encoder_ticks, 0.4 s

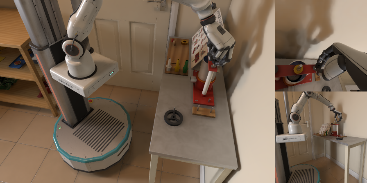R joints -31 26 80 -44 55 40, 707 317 1015, 0 3 -100, 99 -14 0, 20, tips 21 43 176, 34 86 178, 8 82 177, -14 61 79, -31 59 72. Torso joints 458. Base. Camera 840 -543 1594, -40 57 -71, 82 57 -1
1697,2340,2957,1552,2674,2499,20,21,43,176,34,86,178,8,82,177,-14,61,79,-31,59,72,458,0,0,2048

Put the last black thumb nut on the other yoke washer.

1693,2337,2968,1541,2664,2516,5,25,60,171,31,73,174,8,79,176,-15,62,79,-30,59,72,457,0,0,2048
